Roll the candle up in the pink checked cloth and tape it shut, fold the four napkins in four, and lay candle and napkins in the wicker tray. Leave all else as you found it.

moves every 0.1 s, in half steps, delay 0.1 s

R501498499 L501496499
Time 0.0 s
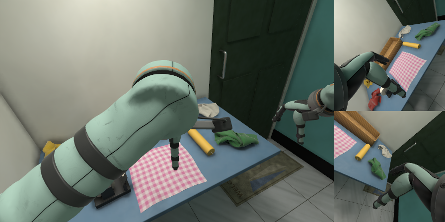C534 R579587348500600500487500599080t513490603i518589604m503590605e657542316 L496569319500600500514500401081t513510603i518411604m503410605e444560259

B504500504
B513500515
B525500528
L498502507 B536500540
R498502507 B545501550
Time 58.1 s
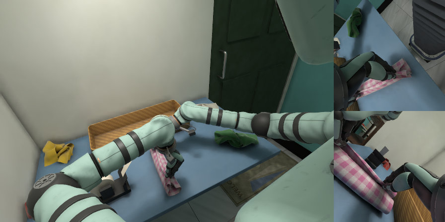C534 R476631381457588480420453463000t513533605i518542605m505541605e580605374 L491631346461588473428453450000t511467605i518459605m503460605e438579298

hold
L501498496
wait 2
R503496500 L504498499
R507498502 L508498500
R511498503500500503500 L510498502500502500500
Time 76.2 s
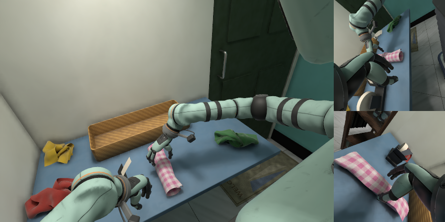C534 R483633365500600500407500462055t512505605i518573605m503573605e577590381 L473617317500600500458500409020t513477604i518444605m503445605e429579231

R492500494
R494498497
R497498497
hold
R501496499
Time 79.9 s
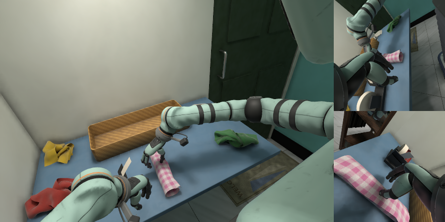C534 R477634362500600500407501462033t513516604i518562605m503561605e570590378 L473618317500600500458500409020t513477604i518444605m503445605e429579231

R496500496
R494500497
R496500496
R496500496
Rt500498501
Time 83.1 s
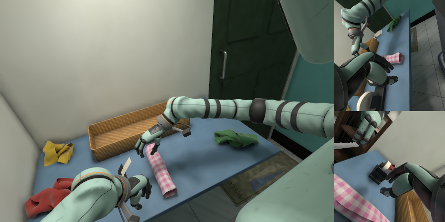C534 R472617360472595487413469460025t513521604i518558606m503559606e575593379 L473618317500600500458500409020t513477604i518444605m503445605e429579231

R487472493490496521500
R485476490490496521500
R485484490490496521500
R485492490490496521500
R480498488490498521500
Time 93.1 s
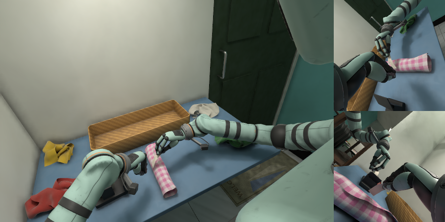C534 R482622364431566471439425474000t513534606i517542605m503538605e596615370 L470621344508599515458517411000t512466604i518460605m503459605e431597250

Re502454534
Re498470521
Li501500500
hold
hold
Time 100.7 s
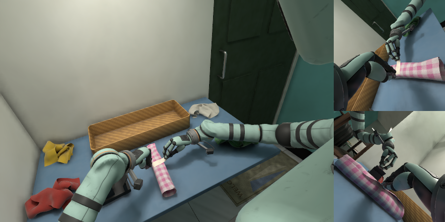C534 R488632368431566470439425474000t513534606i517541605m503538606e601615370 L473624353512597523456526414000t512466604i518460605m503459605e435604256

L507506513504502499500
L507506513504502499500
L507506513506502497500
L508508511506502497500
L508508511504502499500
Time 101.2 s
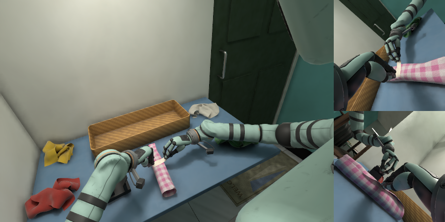C534 R488632368431566470439425474000t513534606i517541605m503538606e601615370 L474627357515595527455531416000t512466604i518460605m503459605e437608258

L508510511504502499500
L508510511504504499500
L507510510
L507510507
L506512506
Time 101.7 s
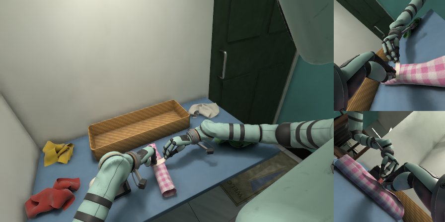C534 R488632368431566470439425474000t513534606i517541605m503538606e601615370 L476631361517594530453534418000t512466604i518460605m503459605e440611260

L504512504
L504510501
L503506500
Lt501491496i499505497m501502499
Lt502485494i498509496m501504498
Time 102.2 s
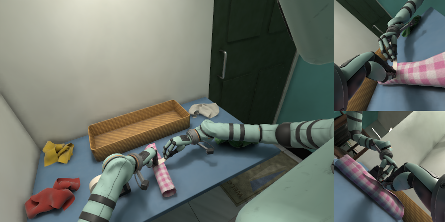C534 R488632368431566470439425474000t513534606i517541605m503538606e601615370 L477634362517594530453534419000t512466604i518460605m503459605e442613261

Lt502484494i498509496
hold
hold
Lm500506497
Li501507497
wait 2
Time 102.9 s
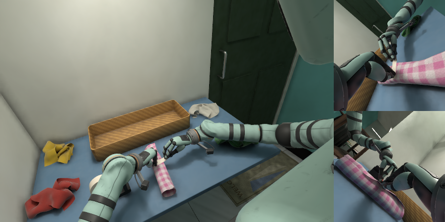C534 R488632368431566470439425474000t513534606i517541605m503538606e601615370 L477634362516594530453534418000t508463603i515464603m503458605e442613261

hold
hold
hold
hold
hold
hold
hold
Lt506486495
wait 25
L501498499
L503500500
hold
hold
hold
hold
hold
hold
hold
hold
R503498500
R506498500t501515494i499492497m500498498
R507498502501500499500t500503497i500502499m500507499
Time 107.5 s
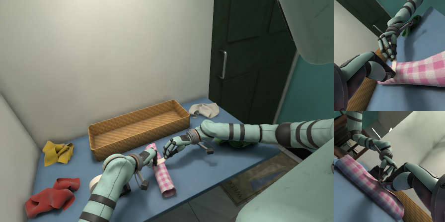C534 R488632368431566470439425474000t513534606i517541605m503538606e601615370 L477634362517594530453534418000t508463603i515464603m503458606e442613261

R510496504t500492499i500512501m500511499
R511496503500500497500t500490499i500511499m501514500
R510496502501500496500t500488500i500514500m501513501
R510496502t500491500i500506500m500507501
R511496503501500499500t500496500
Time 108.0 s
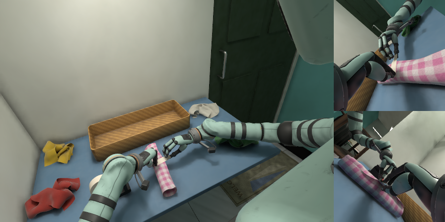C534 R490632369432568471438426474014t513526604i517553605m504552605e603614371 L477635362517594530453534418000t508463603i515463603m503458606e442613261

R511496503500500497500t500500501i500499500
R510496502501500496500t500502500
R508496503t500502500
R508496503501500499500
R507496502501500499500
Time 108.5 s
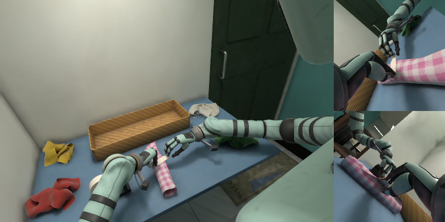C534 R493632370434570472436428473019t513523604i517555605m503555605e606612373 L477635362516594530453534418000t508463603i515463603m503458606e442613261

R506494500
hold
hold
R501498499
hold
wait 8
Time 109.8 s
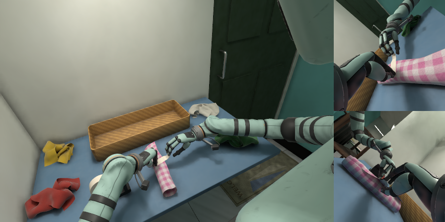C534 R494632371434570472435429473019t513524604i517555605m503555605e607612373 L477635362516594530453534418000t508463603i515463603m503458606e442613261

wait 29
R501494499500500497500
R501490499
R503486497
R503484497
R501482499501500499500
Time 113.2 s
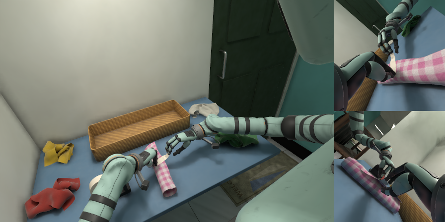C534 R494630371435571472434430473019t513524604i517555605m503555605e607610374 L477635362517594530453534418000t508463603i515463603m503458606e442613261

R501482499
R503486497
R503490497
R501492499
hold
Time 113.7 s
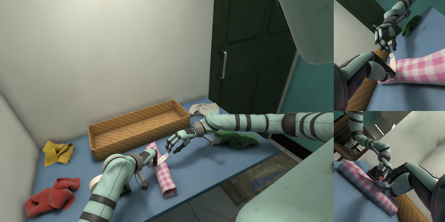C534 R494627371436572473434430472019t513524604i517555605m503555605e608608376 L477635362516594530453534418000t508463603i515463603m503458606e442613261

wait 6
R500498497t500501500i500499500m500498500
R496498496t500505500i500495500m500494500 L500496500
R492498494e489494505
R490498493t500505500i500495500m500494500e486494505 L501494499
R489500491t500504500i500495500m500494500 L501494499
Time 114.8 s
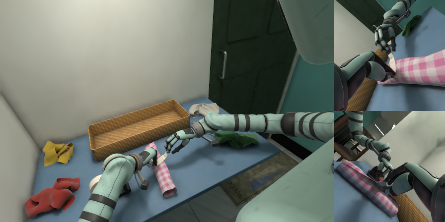C534 R493627370436572473434430472012t513527604i517551605m503551606e606607377 L477634362516594530453534418000t508463603i515463603m503458606e442613261

R489500491t500504500i500495500m500494500 L499494499
R490500493t500504500i500495500m500494500 L499494499
R492502494t500505500i500494500
R494502494t500505500i500495499m500494499 L500496497501500499500
R496504496t500505500i500494498 Lt505494498i502500500m501503498
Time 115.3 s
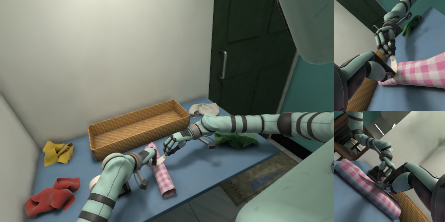C534 R490628368436572473434430472000t513533605i517545606m503543606e603608376 L477634362516594530453534418000t508463603i515463603m503458606e441612261

R496506496t500505500i500495499 L499496499t504499500i503497501m501501499
R496506496t500507499m500498500 L499498499
R496508496i500496499 L499498499503500500500
R496510496i500498499m500498499 L497498497t502499499i501497501m500501500e507508496
R497512497t501512496i499494498m501495498 L497498497501500499500i501497501
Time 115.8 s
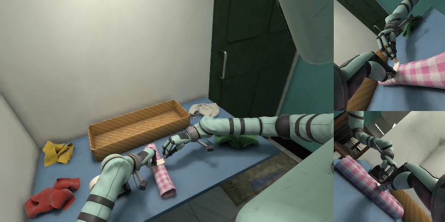C534 R488631367436572473434430472000t512535606i518543606m503540606e602610375 L476634362517594531453535419000t510464604i518462604m504457605e441613260

R499510496t502518493i498489495m501493496 L497498497503500497500
R500508497t502521492i498489495m501493496 Lm500502499
R501506499 L500498497
Rt503518493i500488495
R501498499 L501498499i501498501
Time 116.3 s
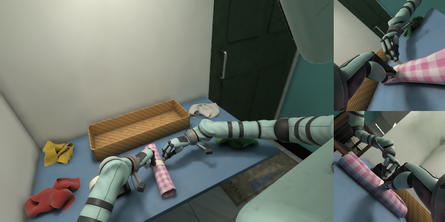C534 R487634367436572473434430472000t511538605i514543606m503537605e600612373 L475634362518593532454537420000t510464603i518462604m503457606e442614259

Rt504519493
hold
Ri503486494
hold
R501498499 L501498499501500499500
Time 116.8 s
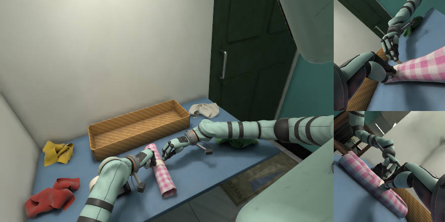C534 R487634367436572473434430472000t511538605i514544606m503537605e600612373 L475634362518593532454537420000t510464603i519460605m503457605e442614259

R500500497
R497504497 L501500499503500500500m500502499
R497506497 L503500500503500500500
R496504496 L503502500503500500500t501496499i499504499m500503499
R496504496 L503504497503500497500t502490497i498507497m501505498
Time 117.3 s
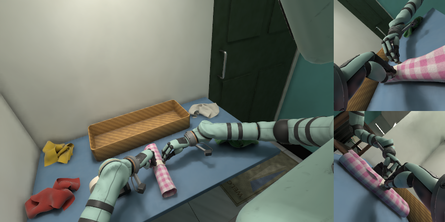C534 R486635367436572473434430472000t511539605i514544606m503536604e600613372 L475635362519592534454539420000t511464603i519460605m503458605e443614258

R497506497 Lt503486494i498509495m501506497
R497506497 L501504499t503486495
Li497507497
Li497505498
L500504500501500501500t503489496
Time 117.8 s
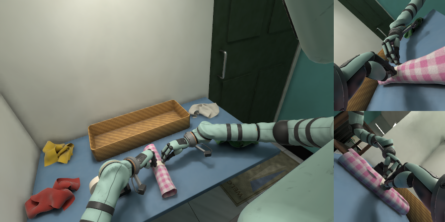C534 R486636366436572473434430472000t511539605i514545606m503537605e599613372 L475635362520591535455541421000t511460603i520464603m504458606e444615258

L500504500t503488495i497506497
hold
Lm500507497
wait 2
R499502499
hold
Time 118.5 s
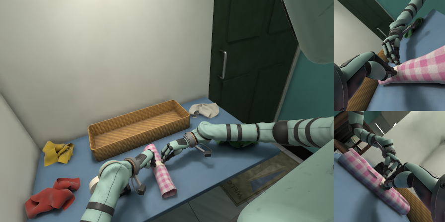C534 R486636366436572473434430472000t511539605i514545606m503537605e599613372 L475635362520591536455541421000t511460603i520465603m503458606e444615258

hold
R501502499501500499500
R503502500501500496500
R503504500501500496500
R503504500501500496500
R504504501501500496500
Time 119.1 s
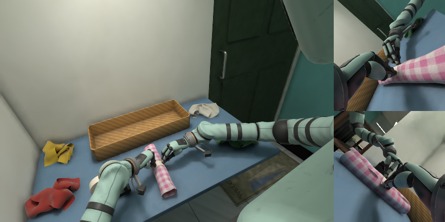C534 R486637366437573473433432472000t511539605i514545606m503537605e599613372 L475635362520591536455541421000t511460603i520465603m503459606e444615258

R504506501501500496500
R504508501501500496500
R503508500501500496500
R503506500503500494500
R500506500503500494500
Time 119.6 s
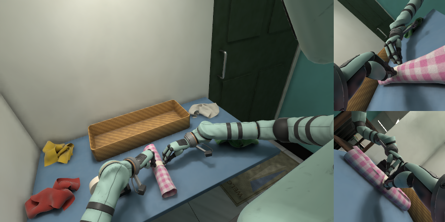C534 R487639367440576474430435471000t512539605i514545606m503536604e599611373 L475635362520591536455541421000t511460603i519465603m503459606e444615258

R500508500503500494500
R500506500503500494500
R501504499503500494500
R501506499502500493500
R500506497503500494500
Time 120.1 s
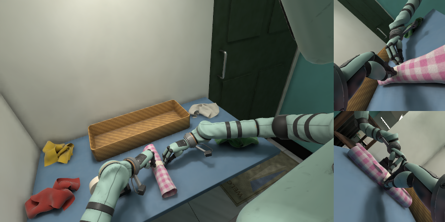C534 R488641367444579476427439469000t512539605i514545606m503536604e599609375 L475635362520591536455541421000t511460603i519465603m503459606e444615258

R500504497503500494500
R500502497
hold
hold
R500498500
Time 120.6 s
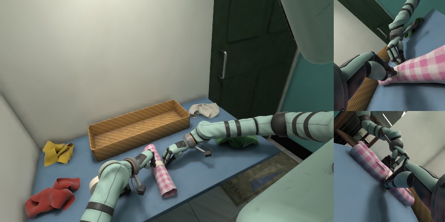C534 R487643367447582478425442468000t512539605i514545606m503536604e598607376 L475635362520591536454541421000t511460603i519465603m503459606e444615257

hold
hold
R501498499
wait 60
R507494502501500499500t503514495i502487496m501499499 L501498499499500501500t503491496i498502498m501504497
R511492503t501499499i503497498m500510501 L500492497497500503500t502504500i499492502m500494499
R515490504501500499500t501485500i502510500m499520502 L500484497496500501500t502518502i500480503m501486500
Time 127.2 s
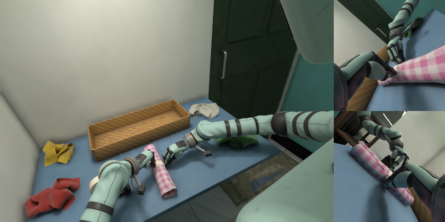C534 R488642368447582478424443468000t512539605i515545606m503537604e598607377 L475635362520592535454540421000t511460603i519465603m503458606e443615258

R517488506500500497500t501481500i502515499m499520502e510484513 L500478494494500503500t502521502i501476503m500482501
R514488503501500496500i501514500m501513500 L499478490494500506500i500480501m501486500
R511488503501500496500t500489500m501509500 L496478487494500506500i499489500
R507486502501500496500 L497476486494498503500t500504500
R507488502501500496500m500504500 L496478484494498503500i499498500
